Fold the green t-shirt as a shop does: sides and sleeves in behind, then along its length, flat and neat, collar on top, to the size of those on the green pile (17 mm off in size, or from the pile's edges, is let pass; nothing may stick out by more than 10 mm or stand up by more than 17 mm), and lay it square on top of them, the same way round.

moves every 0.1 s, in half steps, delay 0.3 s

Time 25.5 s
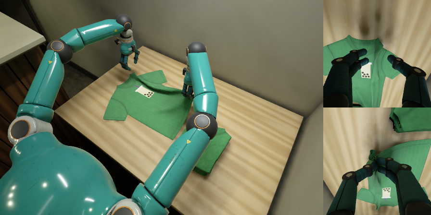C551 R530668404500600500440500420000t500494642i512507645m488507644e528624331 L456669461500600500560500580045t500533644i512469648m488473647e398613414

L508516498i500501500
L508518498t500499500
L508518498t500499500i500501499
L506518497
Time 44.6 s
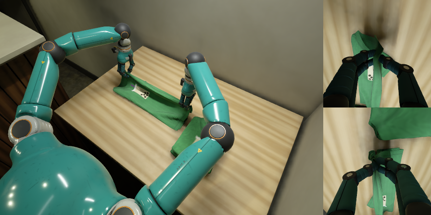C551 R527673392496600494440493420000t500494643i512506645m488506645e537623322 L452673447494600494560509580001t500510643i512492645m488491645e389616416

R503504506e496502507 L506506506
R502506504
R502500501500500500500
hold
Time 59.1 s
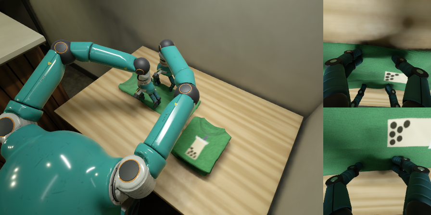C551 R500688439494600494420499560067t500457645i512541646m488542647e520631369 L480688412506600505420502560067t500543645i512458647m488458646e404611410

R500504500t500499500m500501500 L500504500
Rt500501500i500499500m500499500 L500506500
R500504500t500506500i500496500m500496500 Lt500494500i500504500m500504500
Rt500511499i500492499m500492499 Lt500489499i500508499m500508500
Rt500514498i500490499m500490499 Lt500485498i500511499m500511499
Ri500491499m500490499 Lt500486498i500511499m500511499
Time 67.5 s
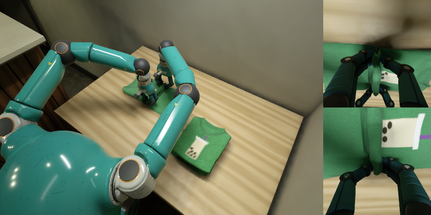C551 R500689439494600494420499560006t500489643i512511645m488511645e520631369 L480689412507600505420502560004t500511644i512489645m488490646e404611410

R500482500 L500482500502500501500
R500478500t500509497 L500478500
R500476500 L501476498
R500472500i500493498 L500472500501500503500
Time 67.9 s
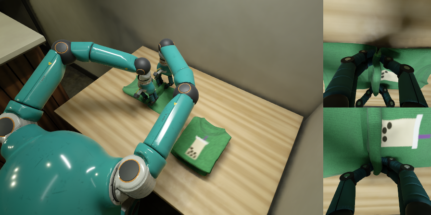C551 R500687439495600494420500560005t500489643i512511645m488511645e519631370 L480687412505600506420500560004t500511644i512489645m488490645e405610409

R500470500502500501500m500493498 L500470500
R500468500t500509496i500492497 L501468498502500501500
R501466498502500501500 L500466500502500501500
R500464500502500504500 L500464500502500504500
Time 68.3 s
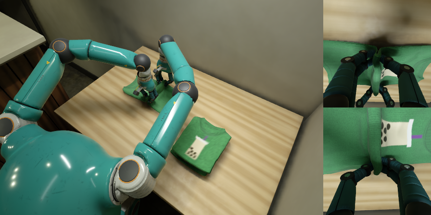C551 R500682439495600494420500560005t500489644i512512645m488511645e519628370 L480682412504600507420499560004t500511644i512489645m488490645e405608408

R500462500 L500462500
R500462500502500504500 L501462498502500504500
R500462500502498504500 L500462500502498504500
R501460498502500504500e498478496 L501460498504500505500
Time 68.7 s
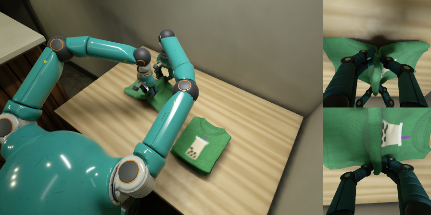C551 R500675439493600495420497560005t500489644i512511646m488511645e519625369 L480675412502600508420497560004t500511644i512489645m488490645e405605406

R501458498504500505500e500474491 L501458498504500505500
R503460499506500506500 L501460498503500506500
R502460501505500507500 L500460500505500507500
R500460500505500507500 L500460500507500508500
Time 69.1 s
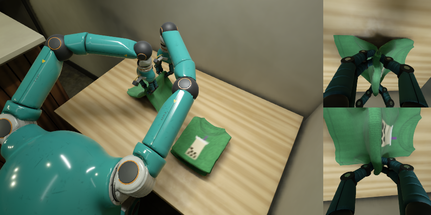C551 R500666439490599497420494559005t500489644i512511646m488511645e518622368 L481666412500599510420494560004t500511644i512489645m488490645e406601403

R500460500505500507500 L500460500507500508500
R501462498505500507500 L501462498507500508500
R501464498507500508500 L500464500507500508500
R503464499507500508500 L500466500507500508500
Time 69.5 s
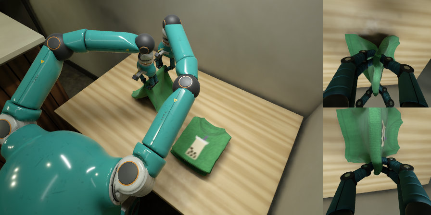C551 R501657439485599501420488559005t500489644i512511646m488511645e519618367 L480657412495599514421488559004t500511644i512490645m488490645e409598399

R502464501506500510500 L503466499507498508500
R500468500506500510500 L503468499507500508500
R500470500507500508500 L500470500507500508500
R503472499507500508500 L500472500507500508500
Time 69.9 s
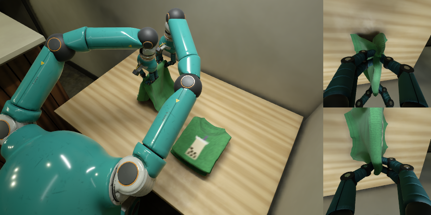C551 R501649439480598506421480558005t500489644i512511646m488511645e520615365 L481649412489598518422480559004t500511644i512490645m488490645e413596395

R503474499505500507500 L501474498507500508500
R503478499506500506500 L501478498505500507500
R500482500504500505500 L500482500503500506500
R500484500504500505500 L500484500504500505500
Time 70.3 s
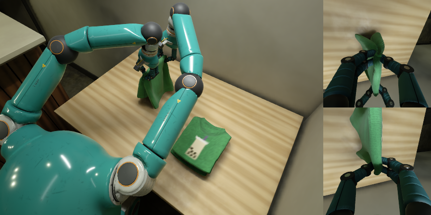C551 R501643439473596510423472557005t500489644i512511646m488511646e520614364 L481643412483596523423472557004t500511644i512490645m488490645e417595390

R497488501502500504500 L500488500504500505500
R500494500501500503500 L500494500
Rm500492497
hold
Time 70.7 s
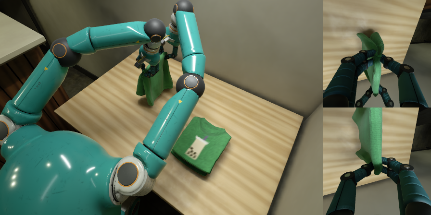C551 R501638439469594513424467556005t500489644i512511646m488511646e521613363 L481638412478594526424467557004t500511644i512490645m488491645e420595386

hold
hold
hold
hold
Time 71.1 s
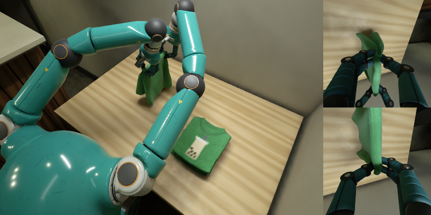C551 R501638439468594514425466556005t500489644i512511646m488511646e521612363 L481638412477594527425465556004t500511644i512490645m488491645e421595385

hold
hold
hold
hold
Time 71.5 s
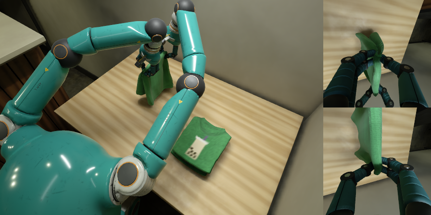C551 R501638439468594514425466556005t500489644i512511646m488511646e521613363 L481638412477594527425465556004t500511644i512490645m488491645e421595385

hold
hold
hold
hold
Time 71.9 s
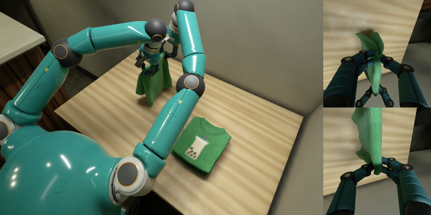C551 R501638439468594514425466556005t500489644i512511646m488511646e521613363 L481638412477594527425465556004t500511644i512490645m488491645e421595385

hold
hold
hold
hold
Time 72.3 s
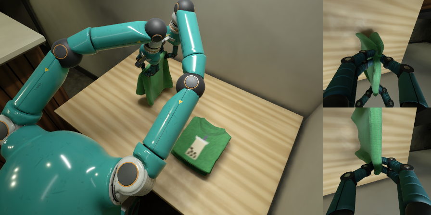C551 R501638439468594514425466556005t500489644i512511646m488511646e521613363 L481638412477594527425465556004t500511644i512490645m488491645e421595385

R502496501502502501500 L501496503500502500500
R502492504502504501500 L499492506502504501500
R504488505502506504500 L498488508502506504500
R504486505502508504500t500509496 L499486511502508504500
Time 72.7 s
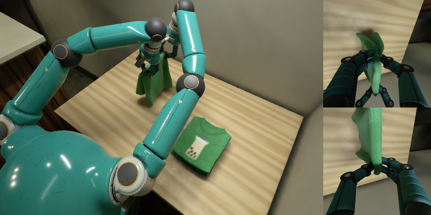C551 R501638439468594514425466556005t500489644i512511646m488511646e521613363 L481638412477594527425466556004t500511644i512490645m488491645e421595385

R506484506502510504500 L498484512502510504500
R507482508504512505500 L496482516504510505500
R508480509506512506500 L496480519506512506500
R511480509506514506500e505488491 L498480520506514506500
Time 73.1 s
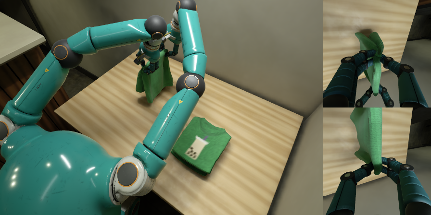C551 R502635440467593517428463559005t500489644i512511646m488511646e521612362 L481635415477593529429463560004t500511644i512490645m488491645e422595384

R511480509506516506500 L497480521506516506500
R510480510506518506500 L495480525506518506500
R510482510506518506500 L496482528508518507500
R510482510508520507500 L497482530508520507500
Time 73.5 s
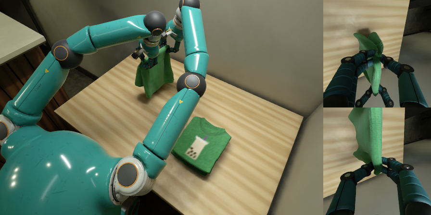C551 R504631442465591524436458565005t500489644i512511646m488511646e521610361 L480631419476591535436458565004t500511644i512490645m488491645e422594383

R512484511508522507500 L497484530508522507500
R512486511508522507500 L496484532509522505500
R509486512509522505500 L497486533509522505500
R512486511509524505500 L496486535509522505500
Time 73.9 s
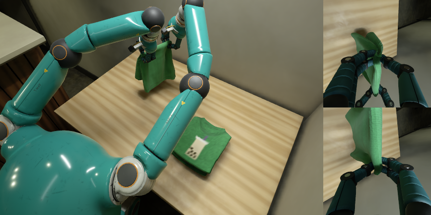C551 R506627445465588534448452571005t500489644i512511646m488511646e524609359 L479627425478588543448452571004t500511644i512490645m488491645e421593383

R510486510509524505500 L498486536510524506500
R510488510509524505500 L498486536510524503500
R507488511510522503500 L499490534510524503500
R508490509510522503500 L498490536510522503500
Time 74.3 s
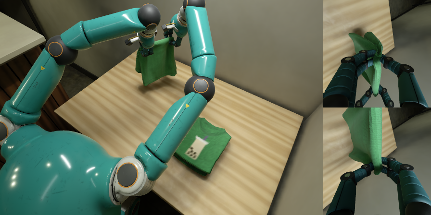C551 R508624448469584544463446575004t500489644i512511646m488511646e527609356 L478624433483584552463446575004t500511644i512490645m488491645e418592385

R507492508510522503500i500492497e515492481 L499492534508522502500
R507494508510522503500 L499492534508522502500
R504494509508520502500 L498494531508520502500e476500523
R505496507506518501500 L499496530508518502500e477510528
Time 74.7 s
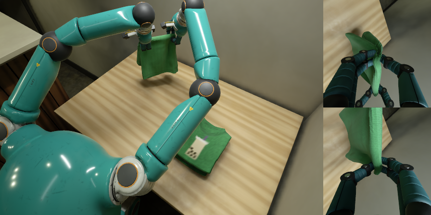C551 R510621450475580555477440577004t500489644i512511646m488511646e531609353 L478621441490580560477440577004t500511644i512490645m488491645e413590388

R503496506506516501500 L501498526507516499500e478510527
R503498506506514501500 L501498523507514499500e481508521
R502496504506512501500 L501496519504512500500e484506516
R501498503504510500500 L501498514503510499500e489506515
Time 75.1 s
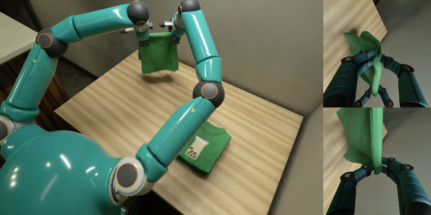C551 R512620452483576562489436576004t500489644i512511646m488511646e533607349 L479620447498576565489435576004t500511644i512490645m488491645e408590393

R502500501 L501500507
L499500502502502501500
hold
hold
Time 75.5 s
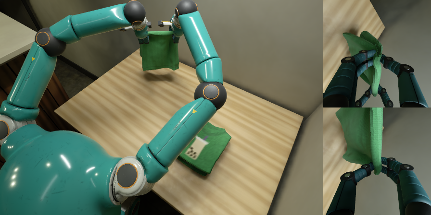C551 R512620453488574566495433574004t500489644i512511646m488511646e534607348 L479620451504574567495433574004t500511644i512490645m488491645e405591396

L500500500
hold
hold
hold
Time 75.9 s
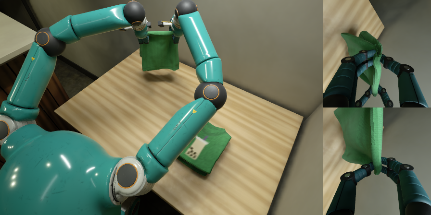C551 R512620453488574566495433574004t500489644i512511646m488511646e534607348 L479620451504574567496433574004t500511644i512490645m488491645e405592397

hold
hold
hold
hold
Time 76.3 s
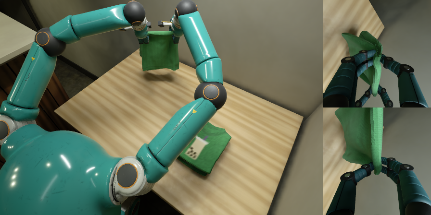C551 R512620453488574566495433574004t500489644i512511646m488511646e534607348 L479620451504574567496433574004t500511644i512490645m488491645e405592397

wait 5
B499500495
B496501485
B492503473
B489504461
B486505450
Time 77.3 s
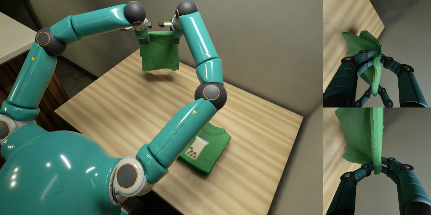C551 R513620452488574566496433574004t500489644i512511646m488511646e534607347 L480620450504574567497433574003t500511644i512490645m488491645e405592397

B483506441
B481507433
B480508428
B479508425
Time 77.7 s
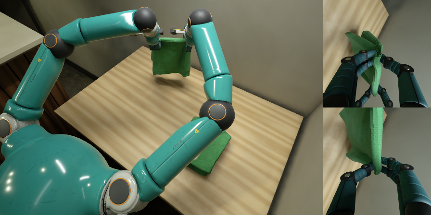C551 R526620437495574567504433574004t500489644i512511646m488511646e536607330 L493620439511574566504433574003t500511644i512490645m488491645e413592394

B479508423
B479508423
R500498500 B480508426
B481508430
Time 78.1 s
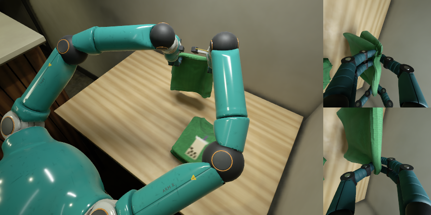C551 R549620399512574566521433571004t500489644i512511645m488510645e533607297 L517620409527574562522433571003t500511644i512490645m488491645e427592385

B483507438
B485506447
B488504457
B491503467
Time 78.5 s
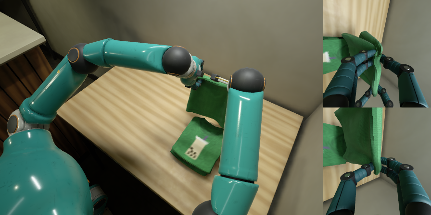C551 R561620361526574562536433565004t500489644i512511645m488510645e523607264 L532620377540574554537433564003t500511644i512490645m488491645e439592374

B494502479
hold
hold
hold
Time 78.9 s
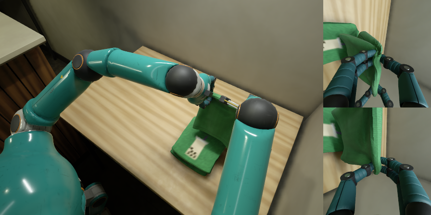C551 R564619339533574559544433560004t500489644i512511645m488510645e514607246 L537620359546574549544433559003t500511644i512490645m488491645e445592365

hold
hold
hold
hold
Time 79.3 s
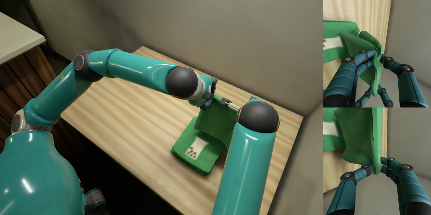C551 R564620338533574558544433560004t500489644i512511645m488510645e513607244 L537620358546574549545433559003t500511644i512490645m488491645e446592365

hold
hold
hold
hold
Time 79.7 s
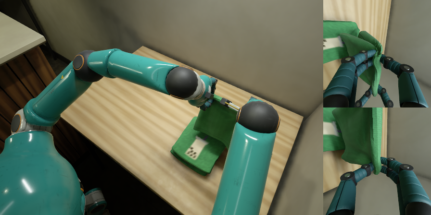C551 R564620338533574558544433560004t500489644i512511645m488510645e513607244 L537620358546574549545433559003t500511644i512490645m488491645e446592365

hold
hold
hold
hold
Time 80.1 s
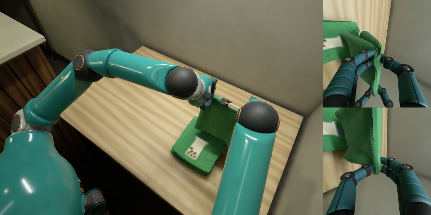C551 R564620338534574558544433560004t500489644i512511645m488510645e513607244 L537620358546574549545433559003t500511644i512490645m488491645e446592365

hold
hold
hold
hold
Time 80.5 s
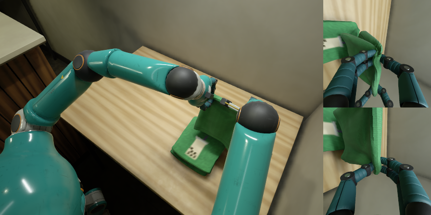C551 R564620338533574558544433560004t500489644i512511645m488510645e513607244 L537620358546574549545433559003t500511644i512490645m488491645e446592365

hold
hold
hold
hold
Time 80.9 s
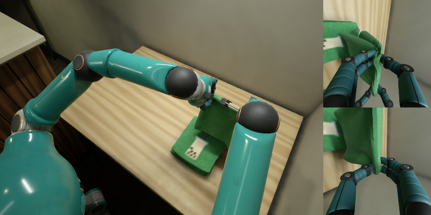C551 R564620338533574558544433560004t500489644i512511645m488510645e513607244 L537620358546574549545433559003t500511644i512490645m488491645e446592365

R500500504 L501500503
R501500507501500498500 L501500507501500498500e502506508
R502500513504500498500 L502500513504500498500e504510514
R501500514 L501500514e503510515
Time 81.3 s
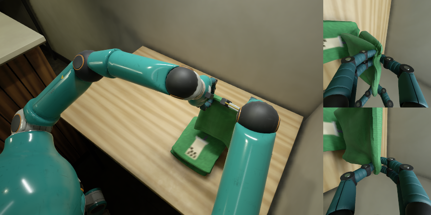C551 R564620338534574558544433560004t500489644i512511645m488510645e513607244 L537620358546574549545433559003t500511644i512490645m488491645e446592365

R502500517504500498500 L502500517504500498500
R504502518504500498500 L503502520504500498500
R503502520504500498500 L504502521504500498500
R503500523504500498500 L503500523504500498500
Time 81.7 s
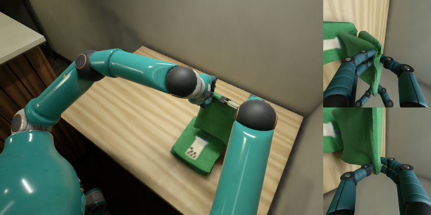C551 R564620341534572560543431558004t500489644i512511645m488510645e513607245 L538620361547572550544431558003t500511644i512490645m488491645e446593367

R505500524505500496500 L502500524505500496500
R505500524505500496500 L504502525505500496500
R506502526506500497500 L506504526505500496500
R508504527506500497500 L506504526505498496500
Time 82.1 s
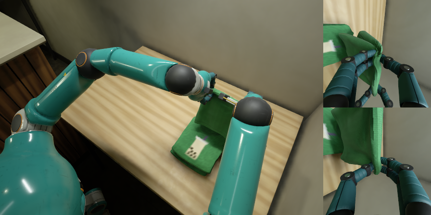C551 R565620346536570562542429556004t500489644i512511645m488510645e513608248 L538620366549570552542429556003t500511644i512490645m488491645e445594370

R508504527505500496500 L508502527506500497500
R508502527505500496500 L508502527506500497500
R508502527505500496500 L508502527505500496500
R510504527505500496500 L510504527505500496500
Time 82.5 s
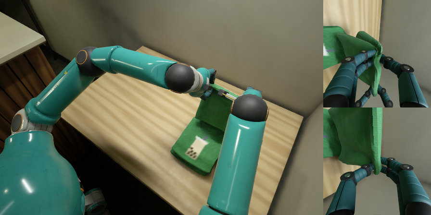C551 R567621351538566565540425554004t500489644i512511645m488510645e513609251 L540621371551566555540425553003t500511644i512490645m488491645e445594373

R512504527505500496500 L512504527504500498500
R512506527506500497500 L512506527504500498500
R513508530506500497500 L513508530505500496500
R515510529505500496500 L514510531505500496500
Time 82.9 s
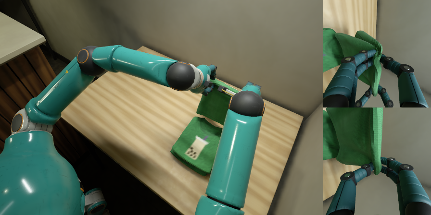C551 R569621357539563567537423551004t500489644i512511645m488510645e513611256 L542621377552563557538422550003t500511644i512490645m488491645e444595375

R516512532504500498500 L516512532505500496500
R515514529504500498500 L515514529505500496500
R514516524504500498500 L513514526504500498500
R512516519504502498500 L511514520504500498500
